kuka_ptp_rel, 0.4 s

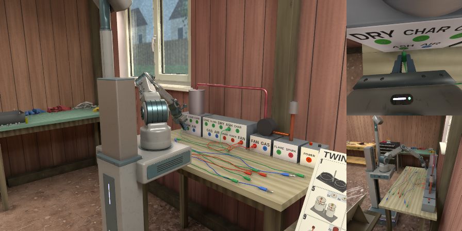R joints -59 69 -43 73 32 28 28, 682 359 46, 51 -7 -86, -12 -99 1, 12. Torso joints 568. Base. Camera -765 -890 522, 71 67 -19, 68 -73 -2

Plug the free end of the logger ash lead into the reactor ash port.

PTP_REL {A1 1.76, A2 1.75, A3 -0.38, A4 -3.46, A5 -0.27, A6 -0.19, A7 0.25}
GRIP(7.9)
SET_base({forward -0.2, left 0.0, turn_left 0.06})
